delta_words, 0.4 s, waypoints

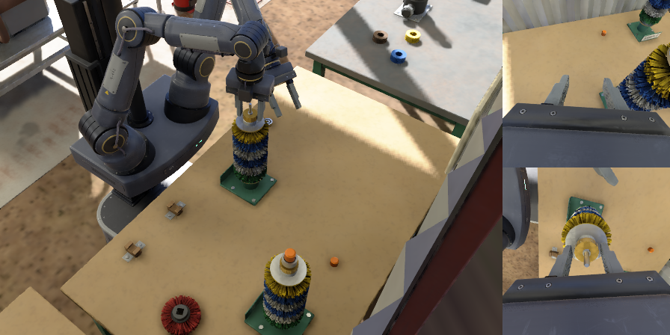R -2 870 905, 0 100 0, 95 0 -32, 46. L 105 945 1000, 40 62 -67, -86 0 -51, 55. Base. Camera 1894, 0 77 64, 100 0 0

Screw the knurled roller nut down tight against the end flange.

R up 1 ccw 52 L right 0 cw 1 B500500500
